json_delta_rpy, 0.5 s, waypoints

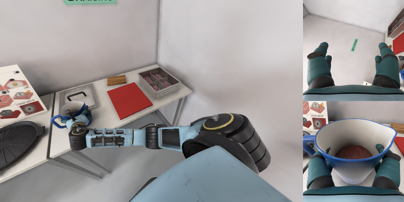R 637 43 76, 95 -3 -31, -3 -100 0, 104, tips 19 -60 132, 19 60 132, -19 58 133, -19 -57 132. L 411 205 455, 42 -88 22, -9 -29 -95, 112, tips 19 66 131, 19 -66 131, -19 -66 131, -19 66 131. Base. Camera 114 -51 536, 52 -46 -72, -65 -76 0

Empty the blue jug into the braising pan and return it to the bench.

{"right": {"position": {"x": 2.0, "y": -0.5, "z": 38.8}, "rotation": {"roll": 0.0, "pitch": -0.1, "yaw": 0.0}, "grip": 0.79, "thumb": {"thumb_x": 0.0, "thumb_y": 23.9, "thumb_z": 3.5}, "index": {"index_x": 0.0, "index_y": -42.9, "index_z": 1.0}, "middle": {"middle_x": 0.0, "middle_y": -42.3, "middle_z": 0.4}, "ring": {"ring_x": 0.0, "ring_y": 41.6, "ring_z": 0.3}}, "left": {"position": {"x": 0.8, "y": -0.1, "z": -0.2}, "ring": {"ring_x": 0.0, "ring_y": 0.2, "ring_z": -0.6}}}
